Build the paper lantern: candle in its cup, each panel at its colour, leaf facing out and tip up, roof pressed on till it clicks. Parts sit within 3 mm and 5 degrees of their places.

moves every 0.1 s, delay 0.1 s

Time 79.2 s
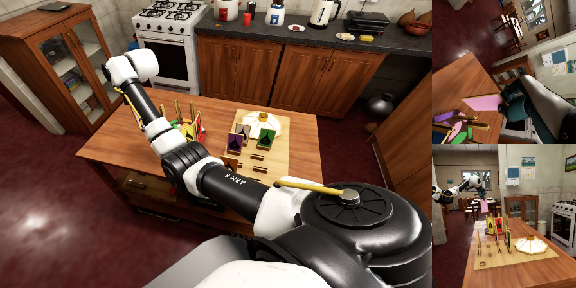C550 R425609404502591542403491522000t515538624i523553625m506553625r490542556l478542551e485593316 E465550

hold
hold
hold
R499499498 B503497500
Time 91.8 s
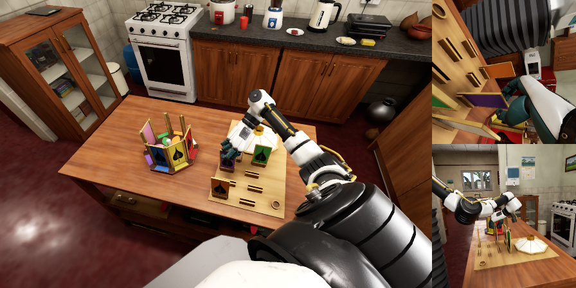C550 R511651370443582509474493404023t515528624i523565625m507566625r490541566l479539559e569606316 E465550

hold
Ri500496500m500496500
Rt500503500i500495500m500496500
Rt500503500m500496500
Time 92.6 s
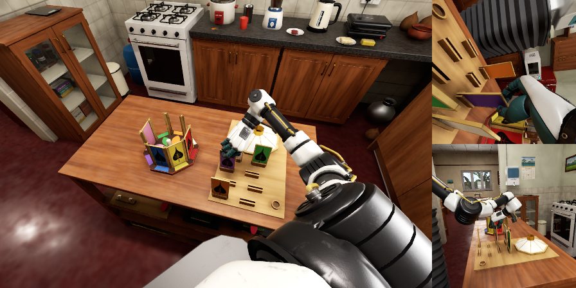C550 R511651370443582509474493404006t515535624i524555626m507556625r490541566l479539559e569606316 E465550

Rt500504500i500496500m500495500
Rt500503499i500498499m500499499
R499499499t501510497i499496498m499497498r500500498l500501498
Rt502516494i498494497m499495496r500500497l500500497
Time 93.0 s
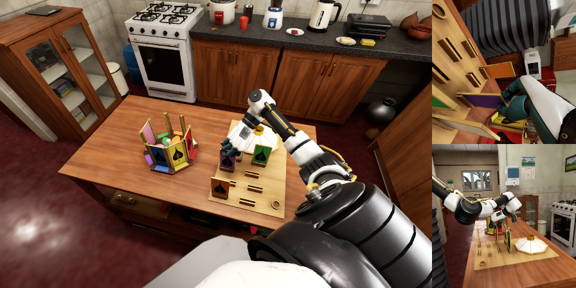C550 R511651370443582509474493404002t515536624i524552626m507553625r490541566l479539559e569606316 E465550

Rt502516494i498493497m499493496l501500497
R500497499t502516494i498492497m499492496r500500497l501500497
R500487499i498491497r500500497
R499476499l500500498
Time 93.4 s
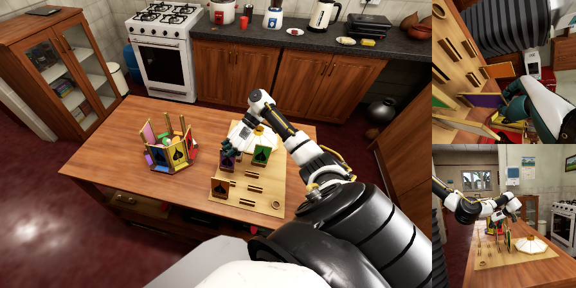C550 R511650370443582509474493404000t515538624i524552625m506553625r490541562l479539556e569606316 E465550

R499463499r500500497l500500498
R500454499
R500447499r500501497l500501498
R498447499
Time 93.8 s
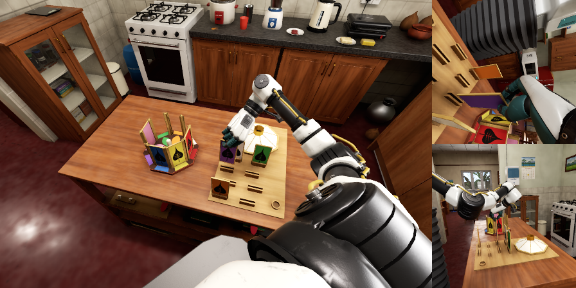C550 R511634370444582510474493404000t515537624i524552626m505553625r490541559l479539553e575599319 E465550

R495449500
R491455501500502500500r499501499l500501499
R479468505500505501500
R466481508500507501500
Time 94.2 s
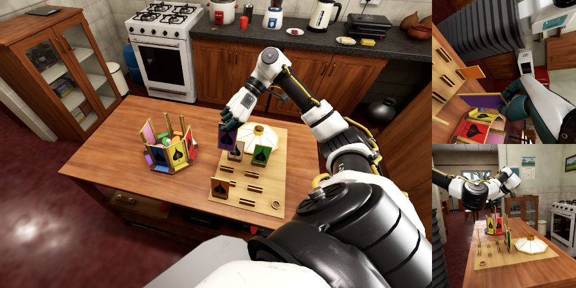C550 R509614371444582511471494404000t515537624i524552626m505553625r490542557l479541552e578590323 E465550

R456492511500510500500
R450498512500512500500
R447500512499513501500m500493497r500501499l500501499
R447499511500513501500
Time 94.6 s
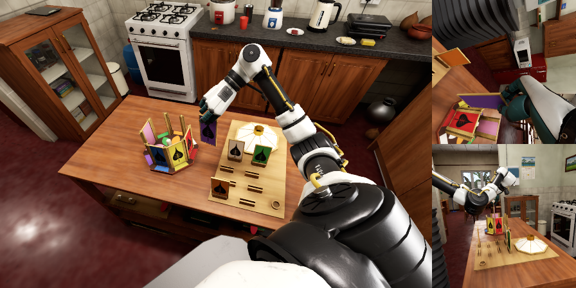C550 R490611376446582519457493410000t515537624i524552626m505553625r490542557l478541551e563598327 E465550

R448498510500513500500
R447498509500513500500
R447499508501514500500
R446499508501514500500
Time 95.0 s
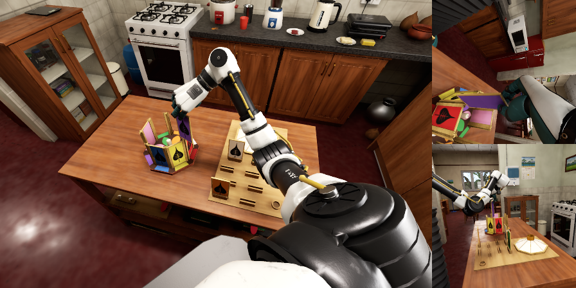C550 R467611381450582528441491420000t515537624i524552626m506553625r490543556l478542551e539605327 E465550

R447499506500514500500
R446499505501515500500
R447498504501515500500
R449497502501514500500
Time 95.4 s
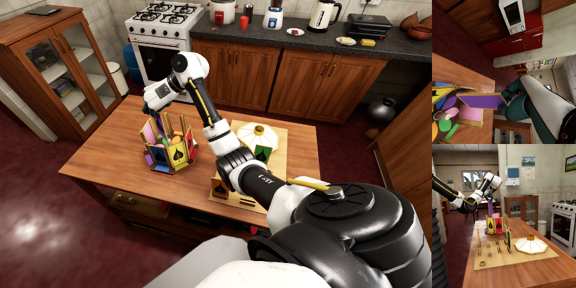C550 R445611385457582537426491434000t515537624i524552626m506553625r490543556l478542551e515607323 E465550

R455496501501513500500
R463496500501511500500
R479497500
R494499499501502500500
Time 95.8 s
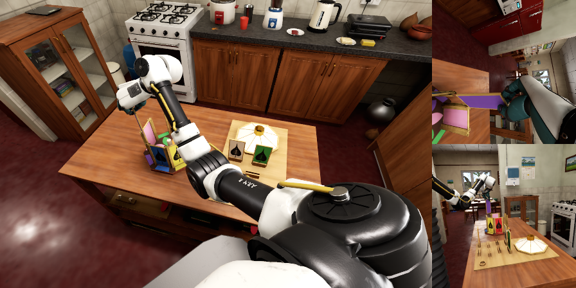C550 R427610386464582544416491447000t515537624i524552626m506553625r490543556l478542551e497603317 E465550

hold
hold
Ri497491496
hold
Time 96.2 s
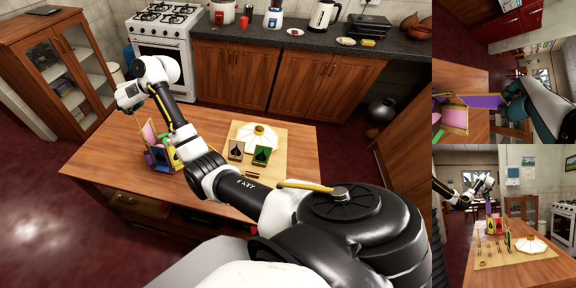C550 R427610387464582545415492448000t515537624i524552626m506553625r490543556l478542551e495603316 E465550

hold
R499499498
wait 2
R500498498
hold
R500499498
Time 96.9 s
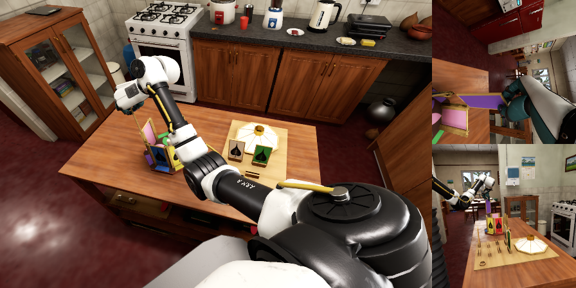C550 R427610387464582545415492448000t515537624i523552625m506553625r490543556l478542551e495603316 E465550

R499502499500500499500
R499503499499499499500
R499503499
R500503499500499499500
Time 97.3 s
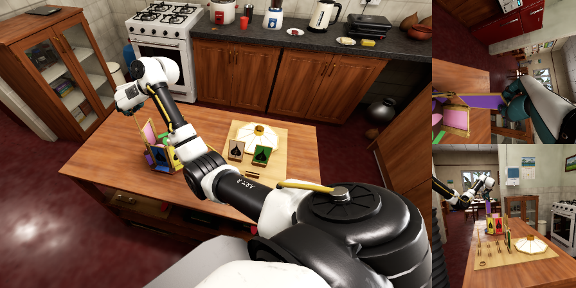C550 R426612387465583544415492447000t515537624i523552625m506553625r490543556l478542551e495603316 E465550

R500504498500499499500
R499504498t501515494
R499504498
R500504498
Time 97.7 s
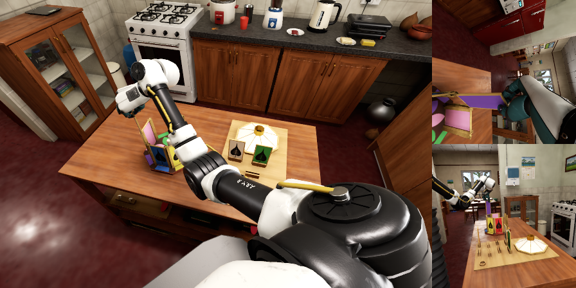C550 R426614387465583543416493446000t514537624i523552625m506553625r490543556l478542551e495603316 E465550

R500504498
R500503499
hold
hold
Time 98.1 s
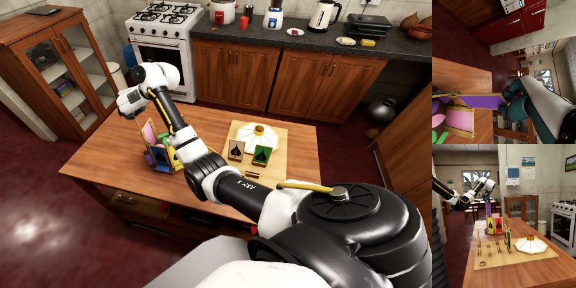C550 R426616387465583543416492446000t514537624i523552625m506553625r490543556l478542551e496604316 E465550

hold
hold
hold
R500497498
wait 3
R500510498
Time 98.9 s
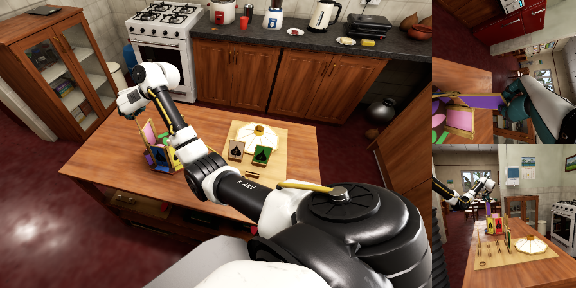C550 R426616387465583543416492446000t514537624i523552625m506553625r490543556l478542551e496604316 E465550

R500523498
R500534499
R500538499
R501541499500500501500
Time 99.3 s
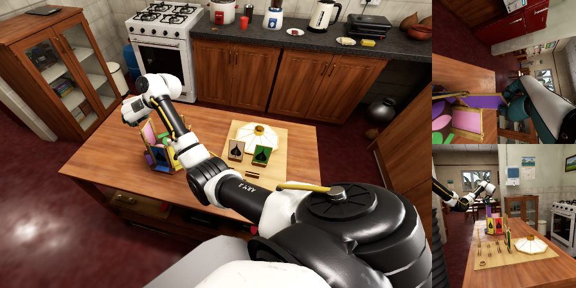C550 R426627387465583543416493446000t514537624i523552625m506553625r490543556l478542551e497606314 E465550

R500539499
R500536498
R500530498
R500521499
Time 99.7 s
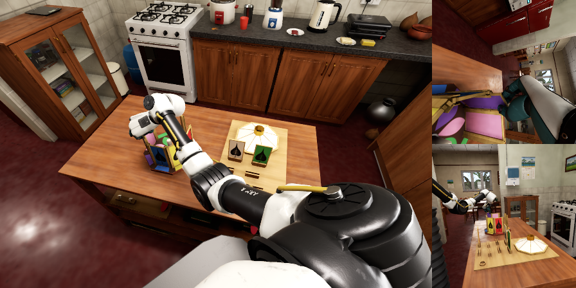C550 R426644387464583543416492446000t514537623i523552625m506553625r490543556l478542551e499610312 E465550

R500512499
R500504499
hold
R500500499
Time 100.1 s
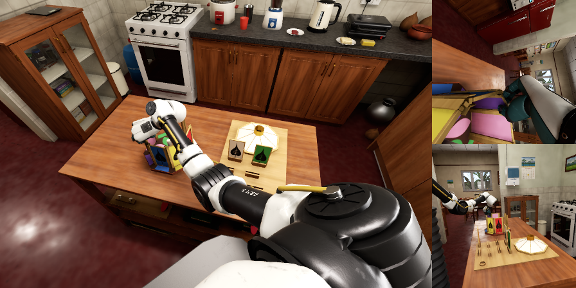C550 R426649387464583543416492446000t514537623i523552625m506553625r490543556l478542551e500610312 E465550

hold
Rt501512496i499494497m500495497
Rt500504499i500498499m500498499
R500499499t500499500i500501500m500501500
Rt500497500i500503500m500503500
R500497499t500495500i500505500m500505500
R500491499t501489500i501515500m500513500r500498504l500498504
R500483499t501492500i500511500m500510500r500499504l500499503
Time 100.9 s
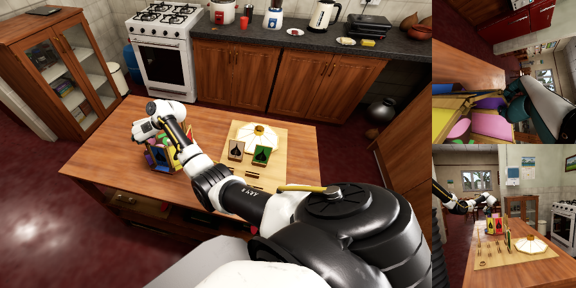C550 R427649387464583543416492446006t514534624i523555625m506556625r490543556l478542551e500610312 E465550

R502475498t501497500i500507500r500498507l501498506
R505470498500499500500i500501500l501500503
R515473500500497500500r500500504l500500503
R527479501500494500500r500500502l500500502
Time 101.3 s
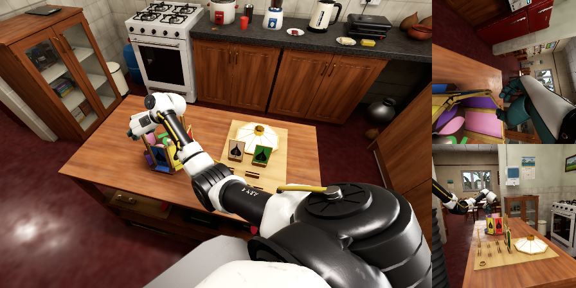C550 R428640387464583543416492446023t515528624i523566625m506566625r490540563l478540556e500610312 E465550

R541489502500492500500r500500502
R550497503500490500500
R555502502499489500500r500500501l501500501
R555502500499489500500r500500501
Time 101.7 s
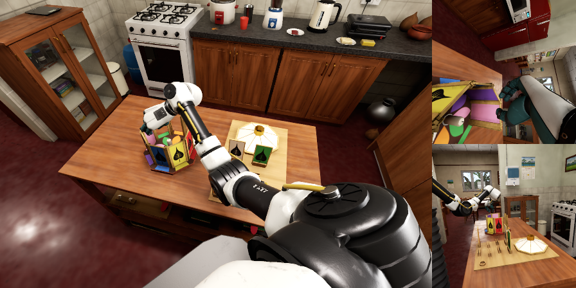C550 R444635388460583539423492437023t515528624i523566625m506566625r490540565l478540558e513612317 E465550

R555502499500489500500
R556501499500489500500l500499501
R554500498500489500500
R555500497500490500500
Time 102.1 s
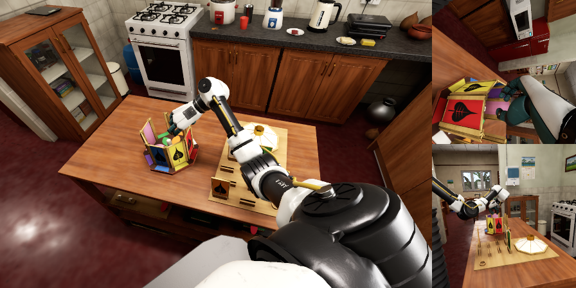C550 R467637388454583532434492425023t515528624i523566625m506566625r490540566l479540559e534612321 E465550

R555500496500490500500
R555499495500490500500
R555498495500490500500
R554498494500491500500
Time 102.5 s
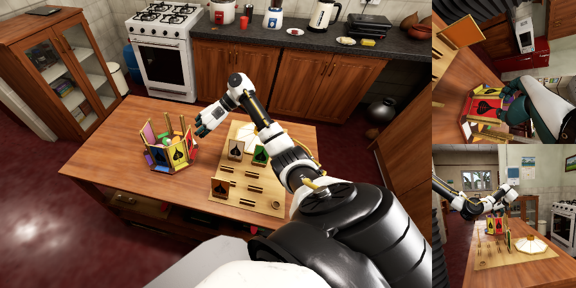C550 R491637386449582525446492416023t515528624i523566625m506566625r490540566l479539560e554606323 E465550

R554497493500491500500
R554497492501491500500
R554496491501491500500
R554496490500491500500
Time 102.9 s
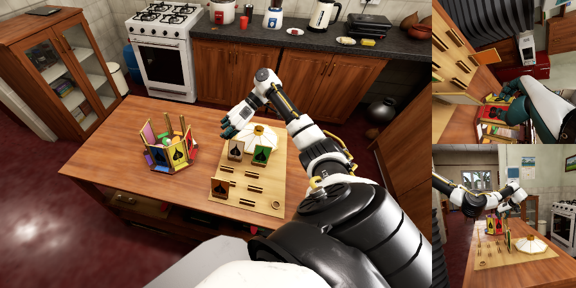C550 R514636383446582518458492410023t515528624i523566625m506566625r490540566l479539560e570598323 E465550

R553495489500492500500
R551495489501492499500
R545495490501493499500
R536495491500495500500
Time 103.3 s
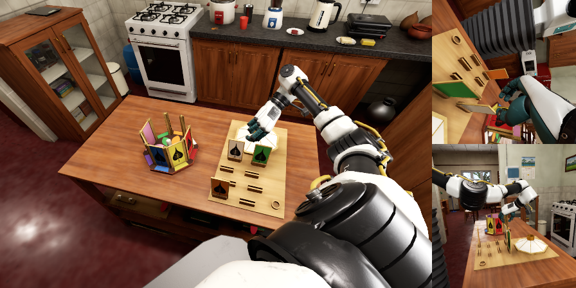C550 R537635379444582513469494405023t515528624i523566625m506566625r490540566l479539560e583587321 E465550

R520496494500497500500
R506498497
hold
hold
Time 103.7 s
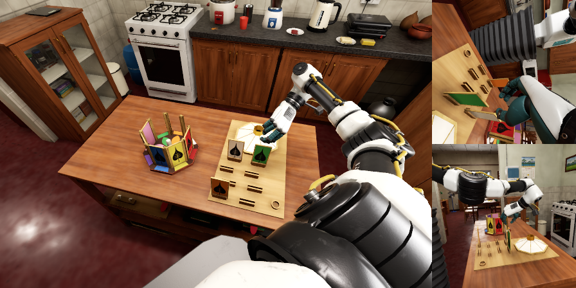C550 R547634377443581510474494404023t515528624i523566625m506566625r490540566l479539560e587582320 E465550

hold
hold
hold
R499499499
hold
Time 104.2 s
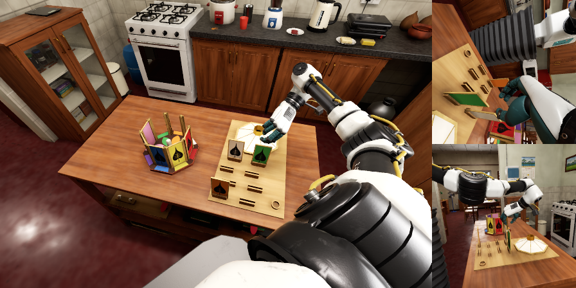C550 R547634377443582510474494404023t515528624i523566625m506566625r490540566l479539560e587583320 E465550

hold
hold
R498511498
R498523498
R498528498
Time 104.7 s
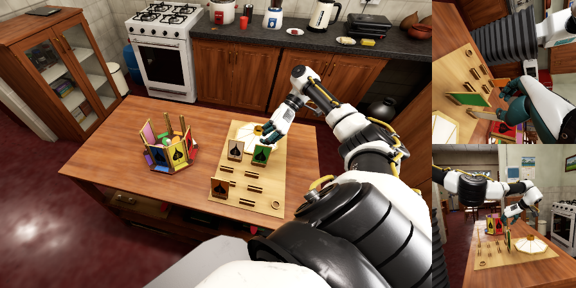C550 R547638377443582510474494404023t515528624i523566625m506566625r490540566l479539560e586584320 E465550

R499526499500500499500
R499523498
R499516498
R499508498
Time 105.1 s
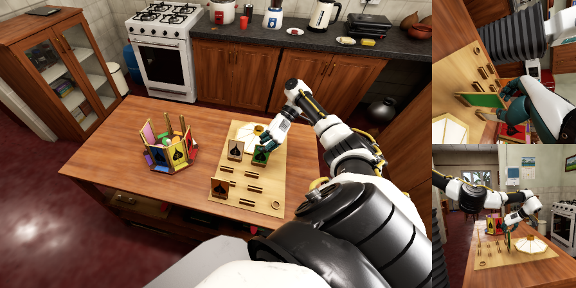C550 R547649377443582509474493404023t515528624i523566625m506566625r490540566l479539560e581592320 E465550

hold
R500498499500500500500
hold
hold
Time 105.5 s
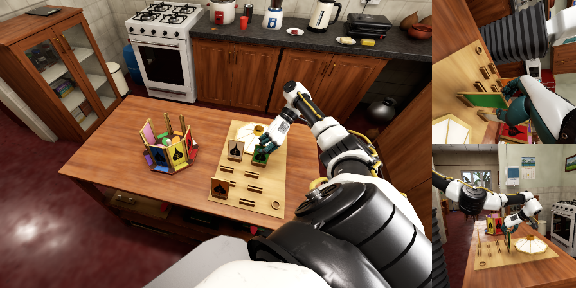C550 R547651377443582509474493404023t515528624i523566625m506566625r490540566l479539560e579593320 E465550

Rt500503500i500496500m500496500
hold
Ri500496500m500496500
Rt500503500i500496500m500496500
Ri500496500m500496500
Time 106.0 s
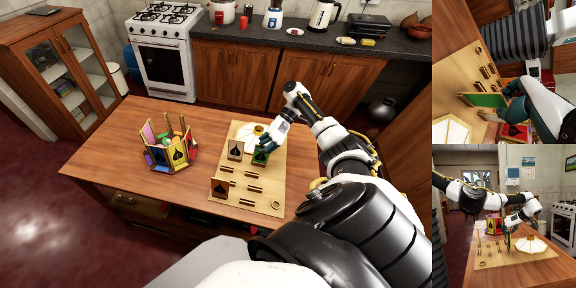C550 R547651377443582509475493404016t515531624i523562625m506562625r490540566l479539560e579593320 E465550

Ri500495500m500496500
Rt500503500i500495500m500496500
Ri500495500m500496500
Rt500503501i500495500m500496500
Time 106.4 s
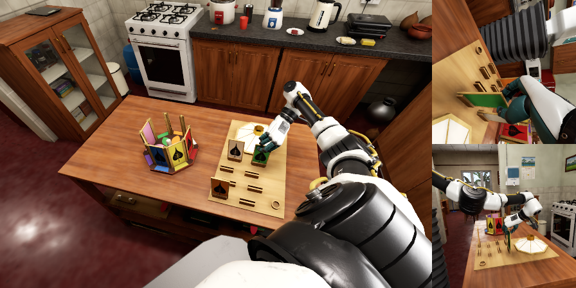C550 R547651377443582509475493404009t515533624i523556625m506557625r490540566l479539560e579593320 E465550

Rt500503501i500495500m500496500
Rt500504500m500496500
Rt500504498i500498499m500499499
Rt501511496i499495498m500497498r500500498l500501498
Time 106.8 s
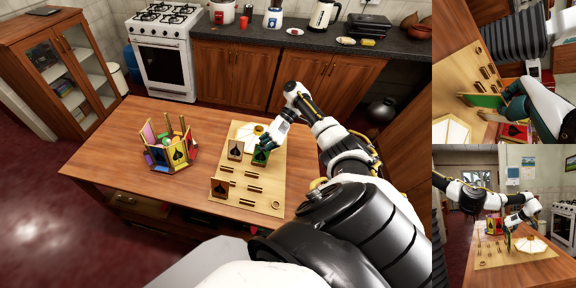C550 R547651377443582509475493404003t515535625i524552626m506553626r490540566l479539560e579593320 E465550

Rt502517493i498493496m500494496r500500497l501500497
R499497499i498492496l501501497
R499487499t502516494i497491496m499493496r500500497l501501497
R499475498r500500497
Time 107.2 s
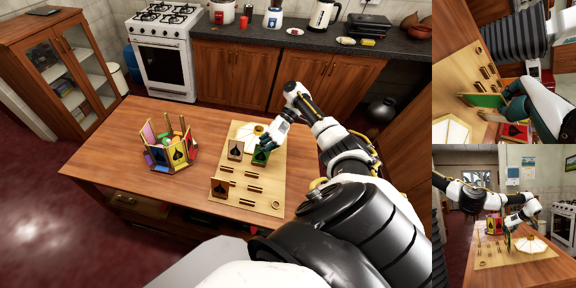C550 R547651377443582509474493404000t515537624i524552625m507553625r490540563l479539557e579593320 E465550

R500462498m499493497l500500498
R500452498r500500497l500500498
R499447498
R498445499r500501497l500501498
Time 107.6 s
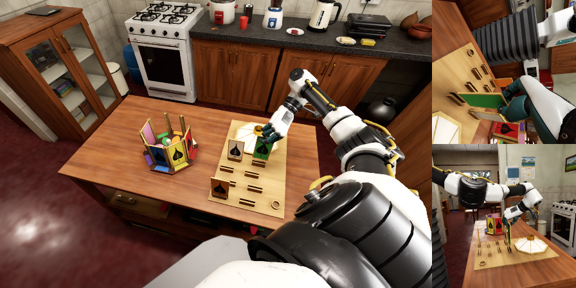C550 R547636377444582510474494404000t515537624i523552625m506553625r490540560l479540554e586584320 E465550

R497449501500501500500
R494454503500503500500
R487467508499508499500r500501498l500501498
R481481514499512498500
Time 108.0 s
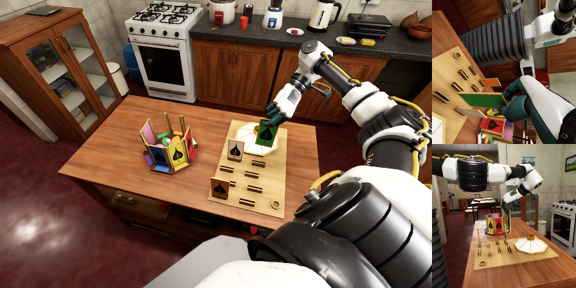C550 R546615378444582511472494404000t515537624i523552625m506552625r490541558l478541552e592571320 E465550

R475492518500515498500
R472497520500518497500r499501499
R471499522500519497500
R472499521500519497500
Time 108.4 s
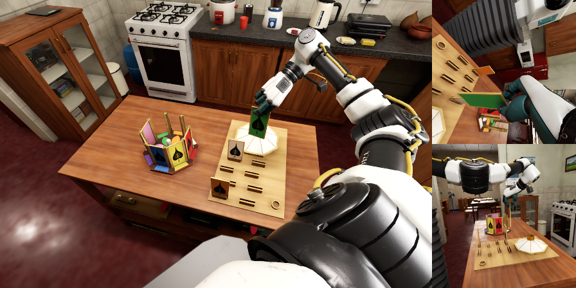C550 R537610386451585521452494412000t515537624i523552625m506552625r490542556l478542551e588574323 E465550

R472499520501519497500
R472499520501519497500
R473498519501518498500
R473499518500519498500
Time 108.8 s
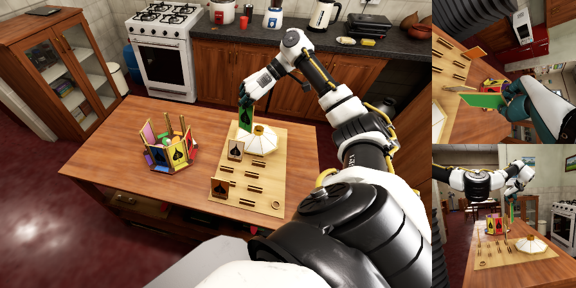C550 R526611396463587533429497429000t515537624i523552625m506552625r490542556l478542551e582581325 E465550

R474499517501519498500
R474498516501519498500
R476498515501519499500
R476499514501519499500
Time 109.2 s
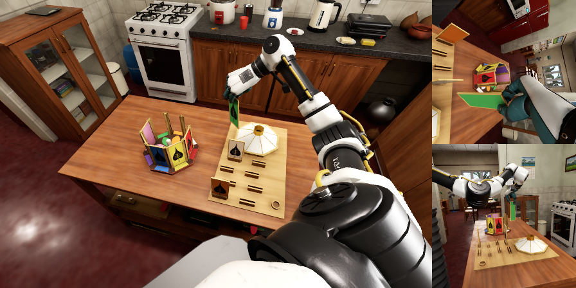C550 R515611404476588542413500452000t515537624i523552625m506552625r490542556l478542551e573589327 E465550

R477499513502519499500
R478498511502518499500
R479498510502518500500
R479498510502519500500
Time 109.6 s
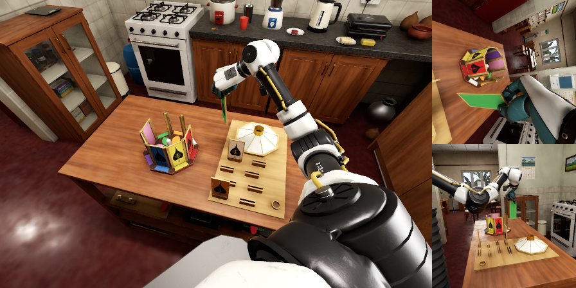C550 R506611411490587548403501477000t515537624i523552625m506552625r490542556l478542551e561597328 E465550

R480499509502519500500
R480498508502519500500
R481498506502519500500
R482498505502519501500
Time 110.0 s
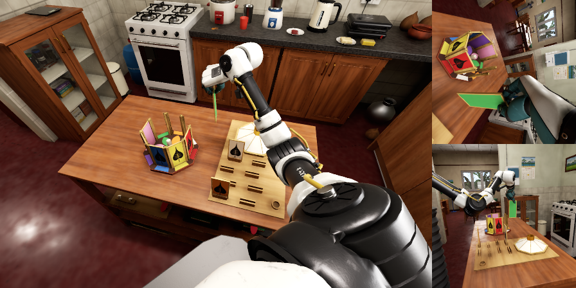C550 R498611416504586550400501506000t515537624i523552625m506552625r490542556l478542551e547604327 E465550

R482499505502519501500
R482499505503519500500
R482498504503519500500
R483497503502518500500
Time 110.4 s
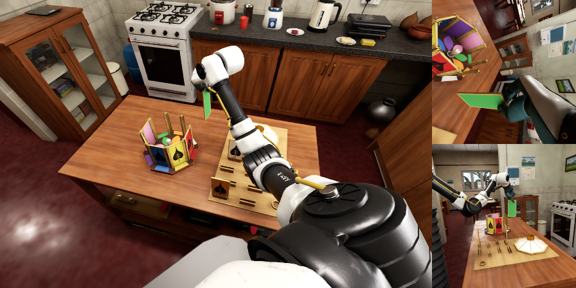C550 R491611419517585550406499534000t515537624i523552625m506552625r490542556l478542551e530608325 E465550

R483497502502518500500
R483498501503519500500
R483497501503519500500
R483497500503519500500
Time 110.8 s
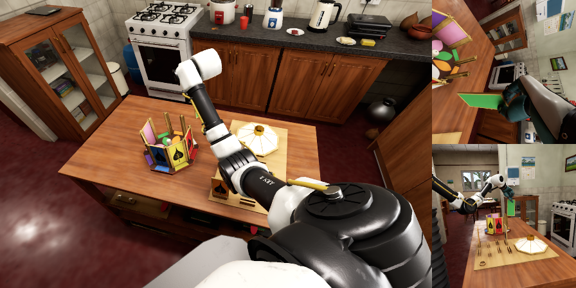C550 R484611420529584546419497558000t515537624i523552625m506552625r490542556l478542551e514608322 E465550

R483497500503519500500
R484498499503518500500
R486497499503515500500
R489497498503512500500
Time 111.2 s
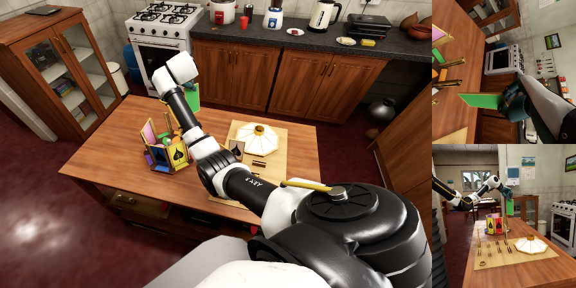C550 R477610421541583539438494578000t515537624i523552625m506552625r490542556l478542551e502605319 E465550

R494497498502507500500
R498498499
hold
hold
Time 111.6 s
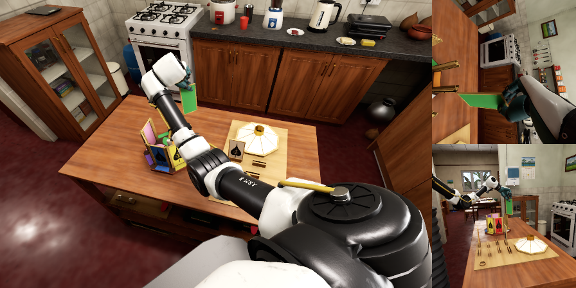C550 R475610421545582536447492585000t515537624i523552625m506552625r490542556l478542551e497603318 E465550

hold
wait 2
R500497497
hold
hold
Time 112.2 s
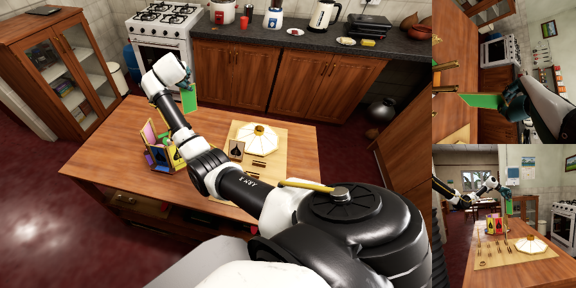C550 R475610420545582536447492585000t515537624i523552625m506552625r490542556l478542551e497603318 E465550

hold
B502503500
B508512500
Rt501515495r500501500 B516525500
B524537500
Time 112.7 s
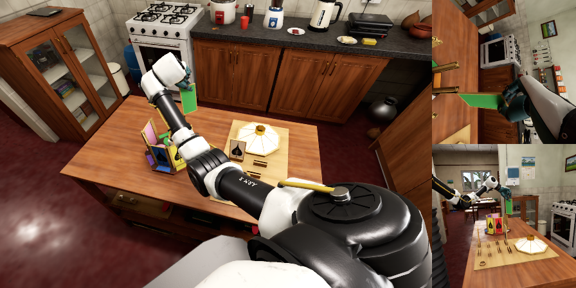C550 R473610420544582536447492585000t515537624i523552625m506552625r490542556l478542551e496603318 E465550

B529546499
R493500500500501499500 B530548499
B528545500
B524537500
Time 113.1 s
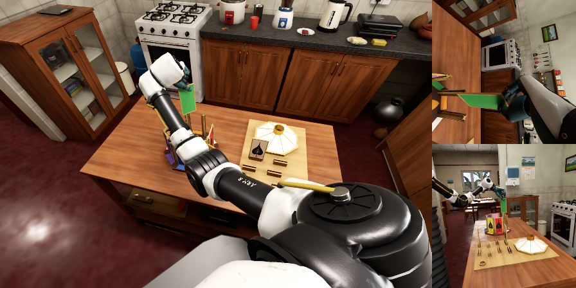C550 R474610420546581536448492585000t515537624i523552625m506552625r490543556l478542551e501602318 E465550

B517527500
B508513500
hold
hold
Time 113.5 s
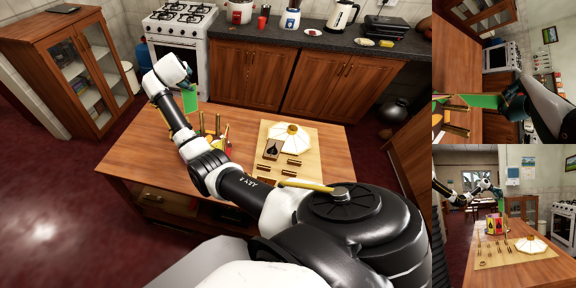C550 R477610420546581536448492585000t515537624i523552625m506552625r490543556l478542551e501603318 E465550

hold
hold
hold
hold
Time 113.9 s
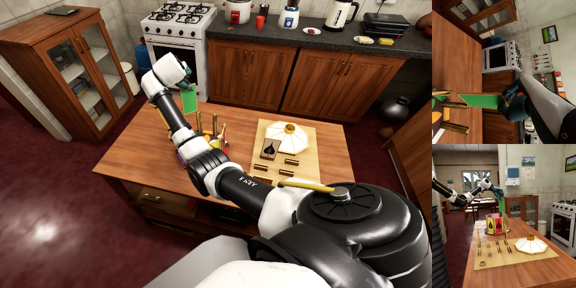C550 R474610420545582535448492585000t515537624i523552625m506552625r490543556l478542551e496603318 E465550

hold
hold
hold
hold
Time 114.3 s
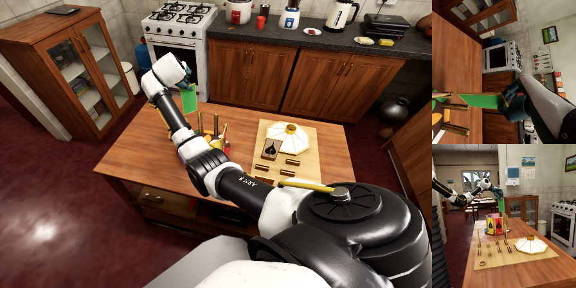C550 R475610420545582536448492585000t515537624i523552625m506552625r490543556l478542551e497603318 E465550

R501502499499499499500
R501505500499498499500
R501503500499498499500
R501500499
